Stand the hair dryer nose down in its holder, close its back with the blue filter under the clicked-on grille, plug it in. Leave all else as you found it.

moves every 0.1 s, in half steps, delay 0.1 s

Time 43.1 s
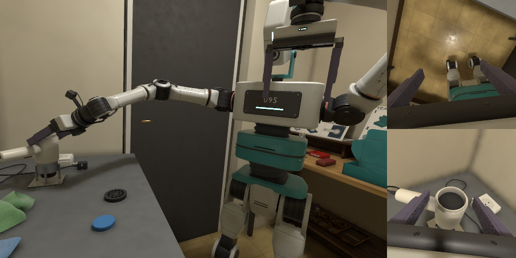C508 R362546420416551517519500598098e461491468 L563495371500600500418500557128e637441363

R563458489
R579460486497502496500e502464520
R590478482496506491500e506466509
R598498480495508485497
R602516478492508479500
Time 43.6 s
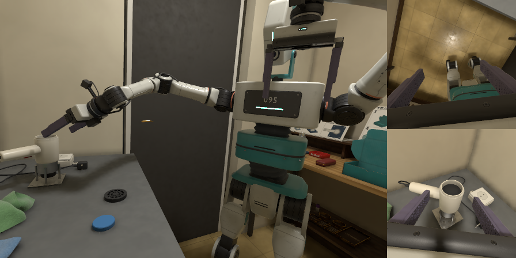C508 R380537416417554517521502598098e461483473 L563495371500600500418500557128e637441363

R604524477492508477500
R603528475491510475500
R603530475491510475497
R603530475491508475500
R604528477492508477500
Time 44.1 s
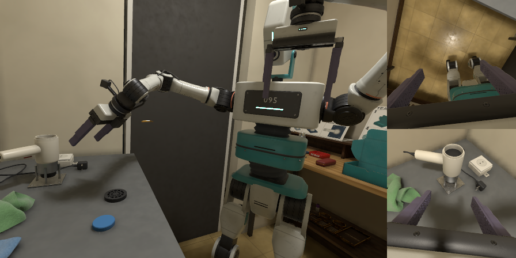C508 R406542410429569517528504596092e462481471 L563495371500600500418500557128e637441363

R604528477492510477500
R605530475491510475497
R605530473491510475500e506500477
R603526475492508477500e506500477
R603524475492508477500e504506479
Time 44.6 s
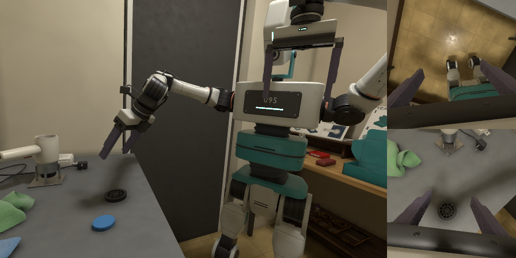C508 R437551402449585515538506592089e463482465 L563495371500600500418500557128e637441363

R603526475491508475496e504508479
R603526475489508475500e506508477
R605526475490508477500e506510477
R603526475492508477500e507512472
R603524473491508475497
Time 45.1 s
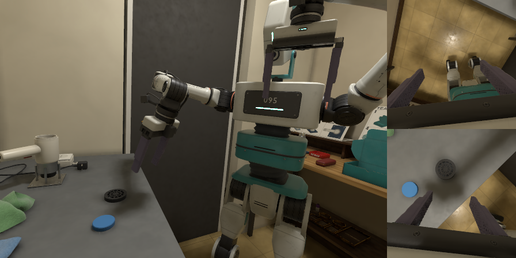C508 R466558395469595510546505589085e464484459 L563495371500600500418500557128e637441363

R603524473489508475500
R603524473490508477500
R599522476492508479500
R591520477492508479500
R572516481493506483500
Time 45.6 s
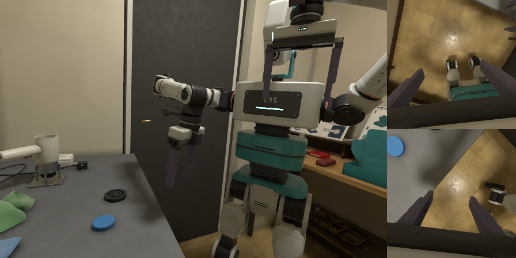C508 R494564388490599504553502584082e466488451 L563495371500600500418500557128e637441363

R551512489494504487497
R527504493497502492497
R508502499500500498497
hold
R498500500
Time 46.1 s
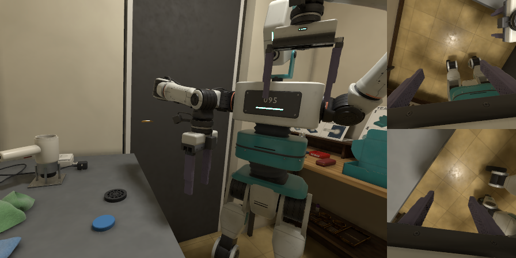C508 R506567384500600500556500583079e468491448 L563495371500600500418500557128e637441363

hold
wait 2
B503500498
B512500493
B524500485
B536499477
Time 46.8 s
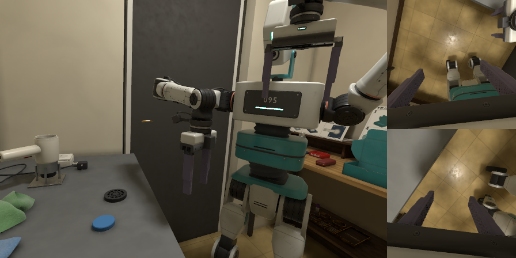C508 R505566384499600500557501582079e466491448 L562495370500600500418500557128e635441361

B547499471
R498502500 B555498467
B560498463
B562498461
L498500500 B561498461
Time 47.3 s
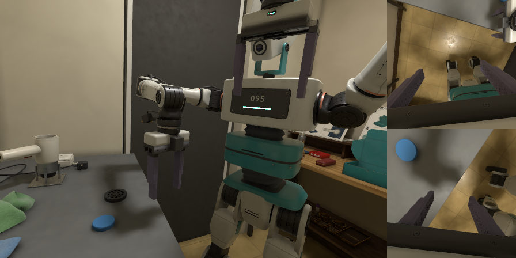C508 R480567373499600500566500575079e449491442 L535495353500600500425500566128e607441336

B558498464
B553498467
B545499472
B534499478
B522499486
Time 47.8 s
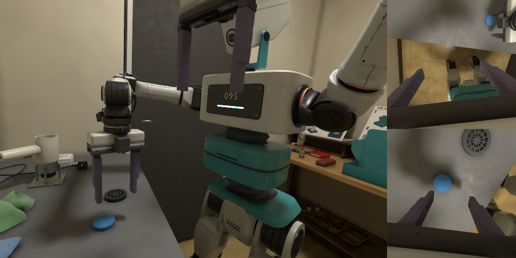C508 R450567365500600500575500566079e429491437 L502495337500600500435500576128e571441311

L505498503 B510500494
R502498500
hold
hold
hold
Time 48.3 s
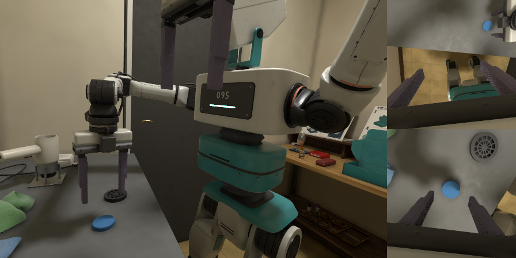C508 R445567364500600500577500564079e425491436 L496495335500600500437500577128e564441307

hold
hold
R500518500
R498538500
R498550498
